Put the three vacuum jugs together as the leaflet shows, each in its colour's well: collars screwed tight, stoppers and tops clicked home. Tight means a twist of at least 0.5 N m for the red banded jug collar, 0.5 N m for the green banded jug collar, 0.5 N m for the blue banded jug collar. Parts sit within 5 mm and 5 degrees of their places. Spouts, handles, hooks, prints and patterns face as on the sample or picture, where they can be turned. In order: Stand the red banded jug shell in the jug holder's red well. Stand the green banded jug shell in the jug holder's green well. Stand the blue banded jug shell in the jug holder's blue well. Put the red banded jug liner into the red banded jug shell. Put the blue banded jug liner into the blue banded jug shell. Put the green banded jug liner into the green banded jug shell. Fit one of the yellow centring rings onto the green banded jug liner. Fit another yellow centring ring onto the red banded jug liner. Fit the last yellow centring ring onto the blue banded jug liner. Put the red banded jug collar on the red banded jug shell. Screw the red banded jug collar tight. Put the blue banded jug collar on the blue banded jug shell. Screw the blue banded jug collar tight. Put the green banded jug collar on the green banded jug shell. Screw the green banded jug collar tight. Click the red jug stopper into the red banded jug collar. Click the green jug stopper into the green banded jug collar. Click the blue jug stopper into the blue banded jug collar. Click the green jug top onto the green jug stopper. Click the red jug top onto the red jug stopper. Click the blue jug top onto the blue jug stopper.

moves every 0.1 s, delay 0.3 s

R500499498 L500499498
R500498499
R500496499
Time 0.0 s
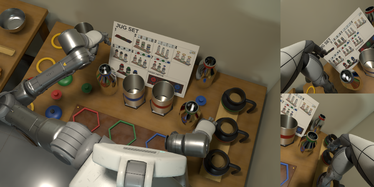C565 R558815349500600500555500584104t509490633i525612635m507613635r489613631e544831273 L456799436500600500446500416104t509510633i525388635m506387635r489387631e379781363

R501496499
hold
R500499498
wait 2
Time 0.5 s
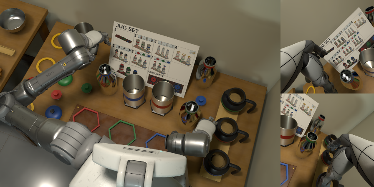C565 R559814350500600500554500584104t509490633i525612635m507613635r489613631e544830274 L456799436500600500446500416104t509510633i525388635m506387635r489387631e379781363

hold
hold
R501499498
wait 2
R500499498
B499503501
B497512505
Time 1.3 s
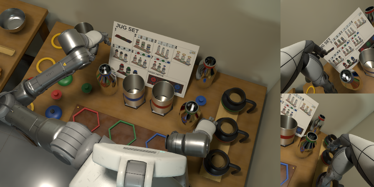C565 R559814349500600500554500584104t509490633i525612635m507613635r489613631e544830274 L456799436500600500446500416104t509510633i525388635m506387635r489387631e379781363

B494524509
L496500500 B491535514
B488544517
B486551520
B485555522
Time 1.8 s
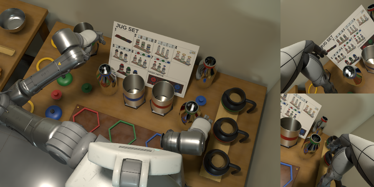C565 R549814353500600500552500585104t509490633i525612635m507613635r489613631e535830279 L445798437499600500448500415104t509510633i525388635m506387635r489387631e368781363

B485556522
R502500498 B485555521
B486551520
B488544518
B491535514
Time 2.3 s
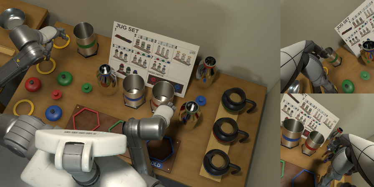C565 R513814366500600500546500589104t509490633i525612635m507613635r489613631e506830290 L402799442500600500454500411104t509510633i525388635m506387635r489387631e333781362

B494524509
B497512505
hold
hold
hold
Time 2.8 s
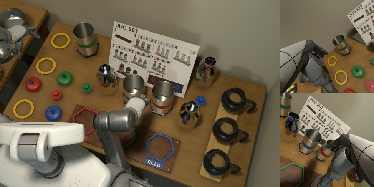C565 R492814372501600500542500591104t509490633i525612635m507613635r489613631e490831296 L378799443500600500458500409104t509510633i525388635m506387635r489387631e313781360

hold
hold
hold
hold
hold
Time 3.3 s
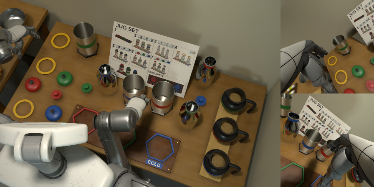C565 R493814372500600500542500591104t509490633i525612635m507613635r489613631e490830296 L379799443500600500458500409104t509510633i525388635m506387635r489387631e313781359

Ri500501500
Rt499495498i500508497m500503498r500501499
Rt498485493i500516491m500513493r500508496
Rt497477487i500525482m500522485r500515491
Rt498478485i500522481m500520484r500523484
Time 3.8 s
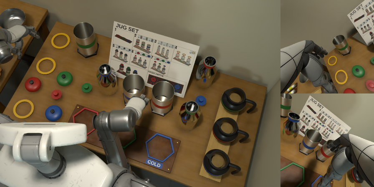C565 R493814372500600500542500591104t509489633i525614634m507613635r489613631e490830296 L379799443500600500458500409104t509510633i525388635m506387635r489387631e313781360

Rt499486489i500514485m500516485r500521482
Rt500493493i500507492m500510491
Ri500502497r500507493
hold
R500499499r500501499
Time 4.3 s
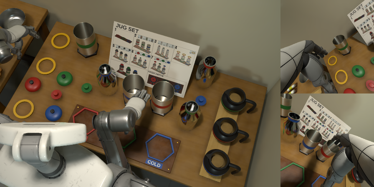C565 R493814372500600500542500591104t506462616i525642613m507641614r489641611e490830296 L379799443500600500458500409104t509510633i525388635m506387635r489387631e313781360

R499498502501499499500
R498497508503496498500e513500505
R497495516506491497500e527500509
R495493524508487496500e538499514
R492492529509485496500e548495519
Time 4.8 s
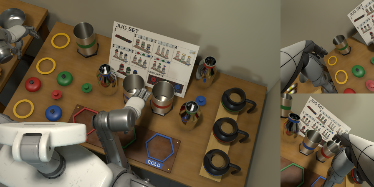C565 R493814374502600501539498592104t506461615i525642612m507643612r488643608e492830297 L379799443500600500458500409104t509510633i525388635m506387635r489387631e313781359

R490492532509482495500e559490523
R489493533509479495500e568483526
R491496532507478495500e575474529
R495499529504479496500e579463530
R502501525501481497500e580452529
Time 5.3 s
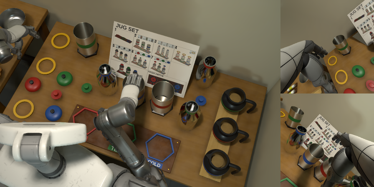C565 R488810390509598517510482598104t506461615i525642612m507643612r488643608e518826307 L379799443500600500458500409104t509510633i525388635m506387635r489387631e313781359

R511503521498484498500e579442526
R522503517495488499500e574433522 L500499498
R532499514492492500500e568426516
R540495511491497502500e560422509
R545489509492501503500e551424502
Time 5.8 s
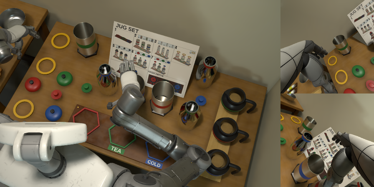C565 R491812404510598519478484596104t506461615i525642612m507643612r489643608e558800322 L379799443500600500458500409104t509510633i525388635m506387635r489387631e313781359

R547484507493504504500e542427497
R545480505493507505500e533433493
R541479503495508505500e524443490
R534480501496508505500e517453490
R525483500498506504500e512467490
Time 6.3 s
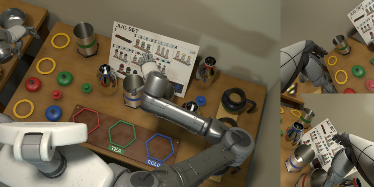C565 R513806408506600504481497598104t506461615i525642612m507643612r488643608e583762323 L379799443500600500458500409104t509510633i525388635m506387635r489387631e313781359

R517487500499504503500e507479493
R509494499e503489497
R503498499500501500500e500497501
hold
hold
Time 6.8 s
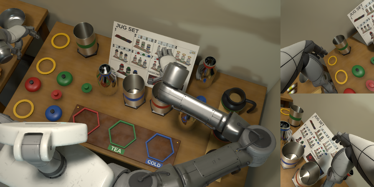C565 R525799409500600500491500600104t506461615i525642612m507643612r488643608e589746318 L379799443500600500458500409104t509510633i525388635m506387635r489387631e313781359

R500499498
hold
hold
R500499498
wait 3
R500505498t500501501i500497504m500496504r500497504
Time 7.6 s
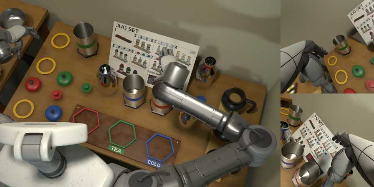C565 R525799409500600500491500600104t506461615i525642612m507643612r488643608e589746318 L379799443500600500458500409104t509510633i525388635m506387635r489387631e313781359

R500512498t501506504i500493507m500493507r500493507
R500523499t501508507i500490509m500490509r500490509
R501533499t501511509i500489509m500489509r500489509
R500543499t501512508i500489509m500489509r500489509
R500547499500500500500t501511506i500489508m500489508r500489508
R500545498t501509504i500495504m500495504r500495504
R500539498i500495503m500495503r500495503e493523498
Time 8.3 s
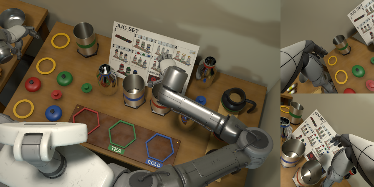C565 R525811409500600500491500600104t507471623i525630623m507630624r489631619e587756318 L379799443500600500458500409104t509510633i525388635m506387635r489387631e313781359

R500528498t500502500i500497501m500498500
R500517499t498510503i500487505m500492502
R500508498t500497498i500500501m500499500
Rt500498498
Rt500496498i500505498m500503500
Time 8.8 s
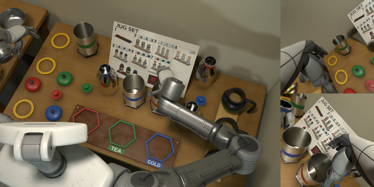C565 R524831409500600500491500600104t508482629i525620630m506621630r489621627e584767316 L379799443500600500458500409104t509510633i525388635m506387635r489387631e313781359

hold
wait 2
R501499499
R501499500
hold
hold
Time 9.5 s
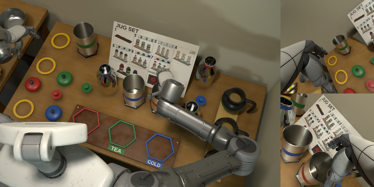C565 R524832409500600500491500600104t508482628i525620630m506621631r489621627e584768316 L379799443500600500458500409104t509510633i525388635m506387635r489387631e313781359

hold
R500502499
R500505499
R501511498
R501515499t500501501i500498501m500498501r500499501
R500519499t500504503i500495503m500495503r500496503
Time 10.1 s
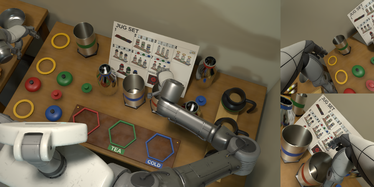C565 R524833409500600500491500600104t508482628i525620630m506621631r489621627e584769316 L379799443500600500458500409104t509510633i525388635m506387635r489387631e313781359

R500518499t501508504i500492504m500492504r500492504
R501514498t501510504i500490504m500490503r500490503
R500508499t502511503i500489502m500489502r500489502
R500504499i500492501m500494501
Rt499502500i500496501m500497500r500494500
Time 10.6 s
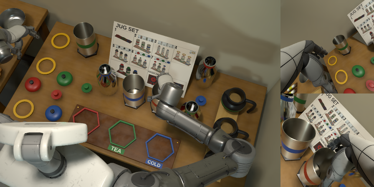C565 R524842409500600500491500600104t509489632i525612635m506612635r489613631e582774315 L379799443500600500458500409104t509510633i525388635m506387635r489387631e313781359

Rt500524502i499486503m500492501r500497500
Rt501545500i499474503m500485501r500493501
R500499498t502553497i499470502m500483500r500492501
R500495498t502553498i498467500m500478499
R499488499t502557498i498465498
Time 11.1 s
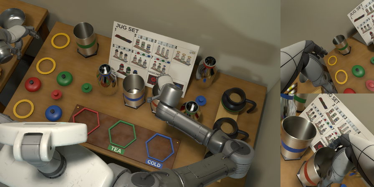C565 R524843409500600500491500600097t509494633i525606636m507608635r489605631e581775315 L379799443500600500458500409104t509510633i525388635m506387635r489387631e313781359

R498474499t502557498
R496461497t503558498i498467499e508475507
R494446497t503559497e510466509
R493437497t503559497e509461511
R493433497t503558497e508458511
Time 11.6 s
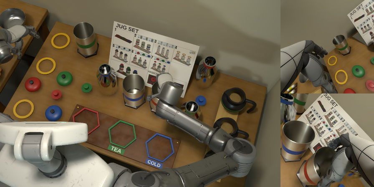C565 R523833409500600500491500600097t509493634i526605635m507608635r489605631e583770316 L379799443500600500458500409104t509510633i525388635m506387635r489387631e313781359

R492434497t503558497
R487441495t503558497
R480449494t503558497
R470463491t503558497
R460475489t503558497
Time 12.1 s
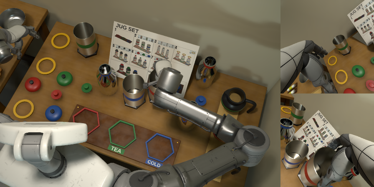C565 R519802408500600500491500600097t509493634i526605635m507608635r489605631e587750321 L379799443500600500458500409104t509510633i525388635m506387635r489387631e313781359

R448488486t503558497r501492501e479501535
R439497484t503558497e471507542
R436503483t503558497e464512545
R438506483t503558497r500493501e460515543
R441511483t503558497e458518539
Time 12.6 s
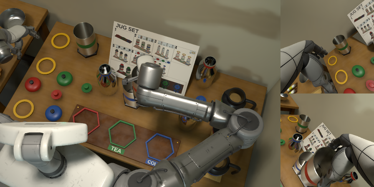C565 R496791402500600500491500600097t509493634i526605635m507608635r489605632e578748337 L379799443500600500458500409104t509510633i525388635m506387635r489387631e313781359

R445516484t503558497e456520534
R449525485t503558497e457526527
R453532486t503558497e457528521
R456539487t503558497r501493500
R457543487500499501500t503558497
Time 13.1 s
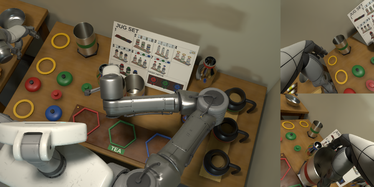C565 R465799395500600500491500600097t509493634i526605635m507608635r489605632e555758357 L379799443500600500458500409104t509510633i525388635m506387635r489387631e313781359

R457546487t503558498i497466499m499478499
R458545488t503558498r501492501e458531503
R464539489t503558498e463524502
R472530491t503558498
R482520494t503558498
